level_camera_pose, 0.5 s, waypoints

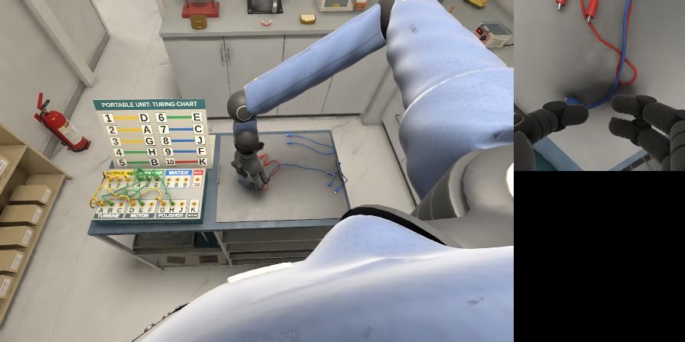R -30 834 470, 1 100 0, 76 -1 -65, 24, tips 0 -24 159, 15 22 160, -15 22 160. Base. Head -25 58. Camera 906, 0 85 52, 100 0 0
R493709368501600500576499435024t500500500i500500500m500500500 B500500500 E500500

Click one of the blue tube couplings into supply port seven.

R490709365501600500600499500024i500499499 E501500
